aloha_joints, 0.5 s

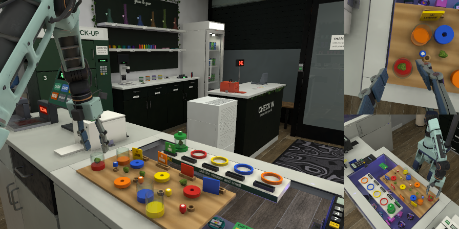R joints -22 35 32 94 -32 48 44, 455 390 99, 20 8 -98, 39 -92 1, 66. Torso joints 432. Base. Camera 53 -353 420, 72 65 -25, 67 -74 -1
[-0.388, 0.606, 0.550, 1.644, -0.552, 0.835, 0.775, 0.48, 0.432, 0.000, 0.000, 0.000]

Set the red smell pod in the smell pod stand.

[-0.400, 0.547, 0.526, 1.733, -0.596, 0.734, 0.838, 0.48, 0.432, 0.000, 0.000, 0.000]
